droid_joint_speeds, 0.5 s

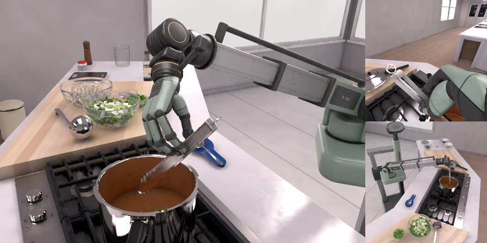R joints -48 110 207 207 37 -85 -4, 477 706 330, -52 13 -84, 34 94 -7, 12, tips 15 33 123, 22 59 125, 5 60 125, -13 61 121. Torso joints 628. Camera 320 1250 637, 26 -87 -41, -96 -29 1

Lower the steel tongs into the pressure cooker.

[0.06, -0.15, -0.013, -0.013, -0.02, 0.09, -0.10, 1.00, 0.000, 0.000, 0.000, 0.000, 0.000, 0.000, 0.000, 0.000, 0.000, 0.002, -0.003, -0.001, 0.000]
